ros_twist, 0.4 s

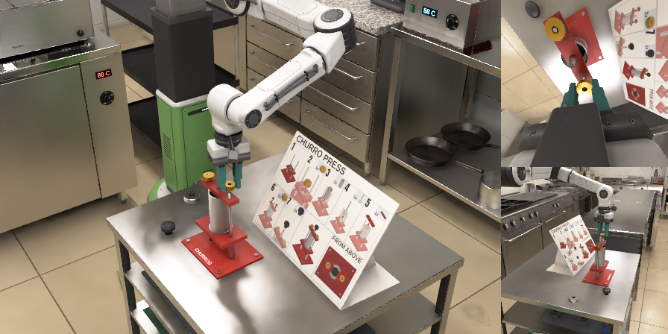R 698 -298 1070, 0 0 -100, 24 97 0, 28. Base. Camera 1837 -976 1949, -71 46 -53, 55 83 -1

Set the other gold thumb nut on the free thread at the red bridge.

twist: {linear: {x: -0.001, y: -0.001, z: -0.036}, angular: {x: 0.00, y: 0.00, z: 0.00}}
gripper: {position: 0.001}
cmd_vel: {linear: {x: 0.000, y: 0.000}, angular: {z: 0.000}}
